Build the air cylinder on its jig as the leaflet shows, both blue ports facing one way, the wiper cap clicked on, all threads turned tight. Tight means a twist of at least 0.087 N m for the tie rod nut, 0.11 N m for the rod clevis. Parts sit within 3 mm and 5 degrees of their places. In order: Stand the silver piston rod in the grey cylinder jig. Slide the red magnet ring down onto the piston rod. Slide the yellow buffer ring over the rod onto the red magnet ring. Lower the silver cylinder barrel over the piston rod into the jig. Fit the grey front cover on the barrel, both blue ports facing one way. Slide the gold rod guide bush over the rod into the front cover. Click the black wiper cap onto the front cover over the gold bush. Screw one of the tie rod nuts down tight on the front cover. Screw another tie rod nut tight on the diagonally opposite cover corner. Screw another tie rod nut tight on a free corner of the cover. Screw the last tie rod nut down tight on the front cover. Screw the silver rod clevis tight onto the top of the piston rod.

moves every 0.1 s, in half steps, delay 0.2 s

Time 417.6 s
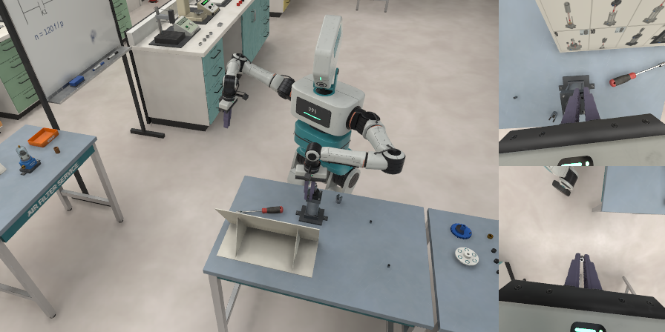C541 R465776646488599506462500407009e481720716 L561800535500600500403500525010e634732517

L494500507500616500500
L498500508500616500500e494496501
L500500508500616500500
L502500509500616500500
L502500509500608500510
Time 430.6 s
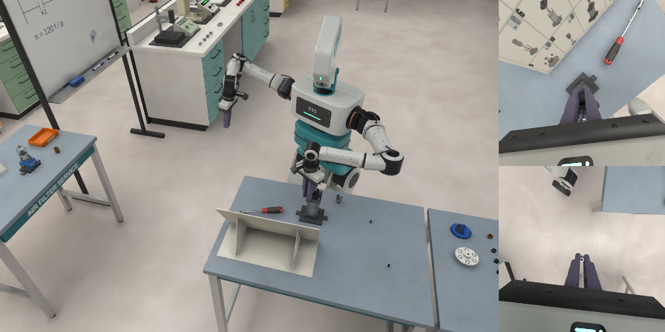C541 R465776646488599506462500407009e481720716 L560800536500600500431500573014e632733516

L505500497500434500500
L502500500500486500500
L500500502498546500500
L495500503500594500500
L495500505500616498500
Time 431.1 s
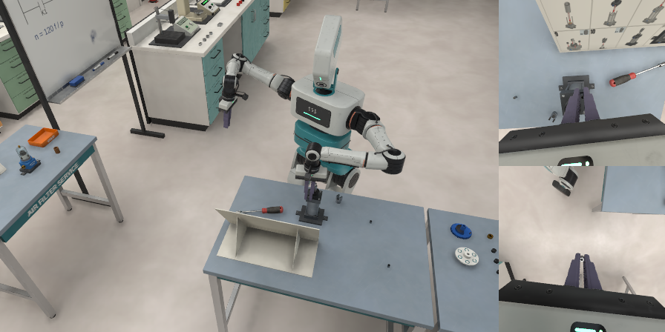C541 R465776646488599506462500407009e481720716 L561800535499600500405500533010e634732517

L496500507500620500500e492500500
L498500508500618500500e494496501
L500500508500618500500
L502500509500618500500
L504500507498610500510
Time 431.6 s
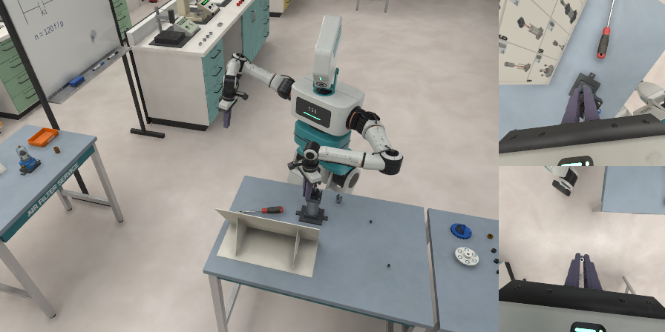C541 R465776646488599506462500407009e481720716 L559800537499600500475500597010e632733517

L505500503499570498504
L502500500500516498500
L501500496500454498500
L500500492500408500500e502492500
L500500492500388500500e504488501
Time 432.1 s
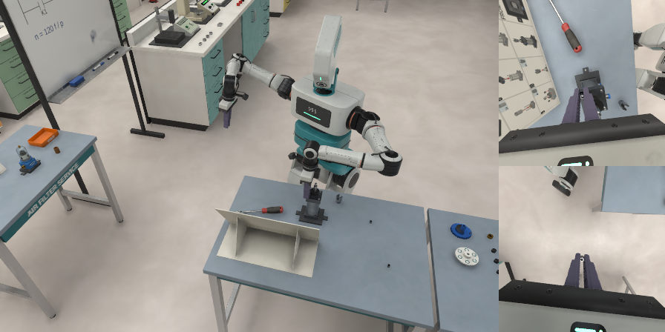C541 R465776646488599506462500407009e481720716 L559800538500600500531500595019e631734516

R500500502 L502500492500384500500
L504500493500384500500
L506500493500384500500
R500500498 L508500494500384500500
L507500496500392500486
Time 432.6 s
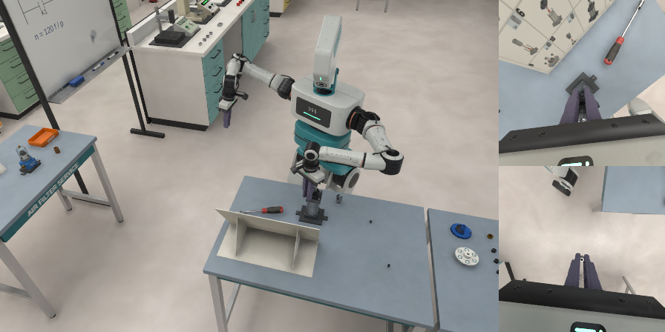C541 R465776646488599506462500407009e481720716 L560800536500600500423500564014e633733517

L505500497500434500500
L502500500500484500500e504490501
L500500500500538500500
L498500501500578500500
L497500503498592500500
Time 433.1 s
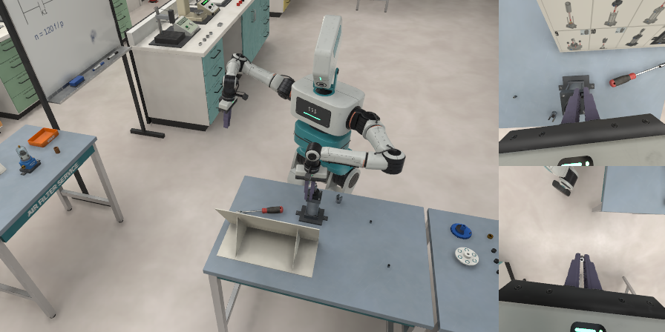C541 R465776646488599506462500407009e481720716 L561800535499600500403499523010e634732517

L497500505498596500500
L499500506500596498500
L499500506500588498510
L501500504500556500504
hold
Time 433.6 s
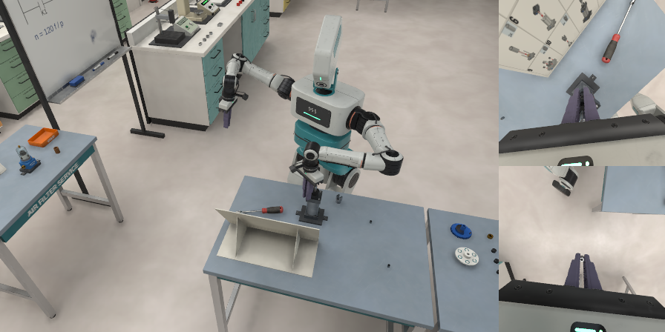C541 R465776646488599506462500407009e481720716 L559800536500600500454500589010e632733516

hold
hold
R500500502
hold
hold
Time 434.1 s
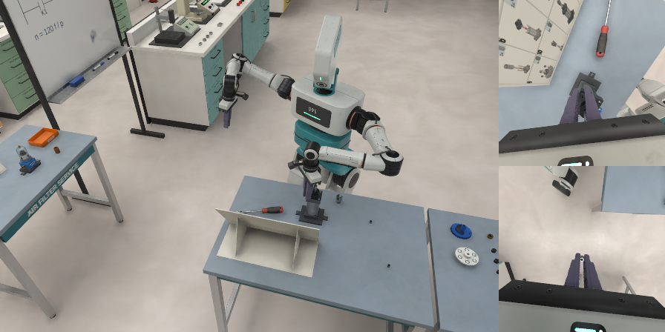C541 R465776646488599506462501407009e481720716 L559800537500600500469500595014e632734516

R500500498
hold
hold
hold
L502500499500464500500e500488502
L505500497500434500486
